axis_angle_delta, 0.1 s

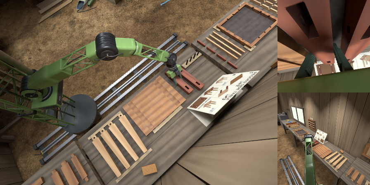R 1166 -62 28, 29 -44 -85, 84 55 0, 50. Base. Camera 907 -566 1157, -7 38 -92, 98 -14 -13

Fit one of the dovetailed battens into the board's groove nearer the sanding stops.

position: 0.0 0.0 0.4; rotation: -0.83 0.37 0.41 0.1; gripper: 4.0
base: 0.0 0.0 0.0
